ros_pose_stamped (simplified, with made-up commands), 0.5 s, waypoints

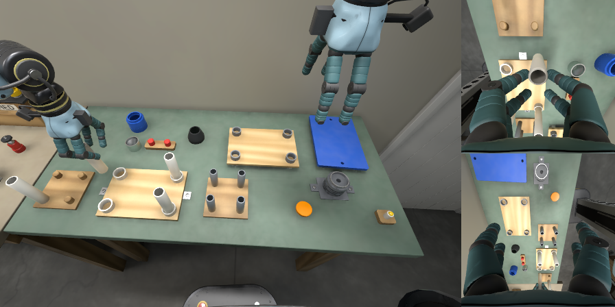R 426 -176 331, 0 0 -100, -100 9 0, 112, tips 19 -66 131, 19 66 131, -19 66 131, -19 -66 131. L 461 331 144, 0 1 -100, 100 -9 0, 24, tips 19 20 131, 19 -20 131, -19 -19 131, -19 18 131. Base. Camera 127 -2 556, 60 -2 -80, -4 -100 0
right_pose: {position: {x: 0.4256, y: -0.1760, z: 0.3311}, orientation: {x: 0.676, y: -0.737, z: 0.000, w: 0.001}}
right_gripper: {position: 0.1117}
right_thumb: {thumb_x: 0.0186, thumb_y: -0.0659, thumb_z: 0.1311}
right_index: {index_x: 0.0186, index_y: 0.0659, index_z: 0.1311}
right_middle: {middle_x: -0.0186, middle_y: 0.0659, middle_z: 0.1311}
right_ring: {ring_x: -0.0186, ring_y: -0.0658, ring_z: 0.1312}
left_pose: {position: {x: 0.4609, y: 0.3311, z: 0.1441}, orientation: {x: -0.740, y: -0.673, z: -0.003, w: 0.003}}
left_gripper: {position: 0.0236}
left_thumb: {thumb_x: 0.0186, thumb_y: 0.0197, thumb_z: 0.1312}
left_index: {index_x: 0.0186, index_y: -0.0201, index_z: 0.1311}
left_middle: {middle_x: -0.0186, middle_y: -0.0188, middle_z: 0.1309}
left_ring: {ring_x: -0.0186, ring_y: 0.0183, ring_z: 0.1307}
base: {forward: 0.0000, left: 0.0000, turn_left: 0.000}

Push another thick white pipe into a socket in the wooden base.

right_pose: {position: {x: 0.4257, y: -0.1757, z: 0.3311}, orientation: {x: 0.676, y: -0.737, z: 0.000, w: 0.000}}
right_thumb: {thumb_x: 0.0186, thumb_y: -0.0658, thumb_z: 0.1312}
right_index: {index_x: 0.0186, index_y: 0.0657, index_z: 0.1312}
right_middle: {middle_x: -0.0186, middle_y: 0.0657, middle_z: 0.1312}
right_ring: {ring_x: -0.0186, ring_y: -0.0657, ring_z: 0.1312}
left_pose: {position: {x: 0.4598, y: 0.2926, z: 0.1372}, orientation: {x: -0.742, y: -0.670, z: 0.001, w: 0.000}}
left_gripper: {position: 0.0207}
left_thumb: {thumb_x: 0.0186, thumb_y: 0.0181, thumb_z: 0.1309}
left_index: {index_x: 0.0186, index_y: -0.0178, index_z: 0.1306}
left_middle: {middle_x: -0.0186, middle_y: -0.0202, middle_z: 0.1309}
left_ring: {ring_x: -0.0186, ring_y: 0.0189, ring_z: 0.1308}
base: {forward: -0.0001, left: -0.0001, turn_left: 0.000}
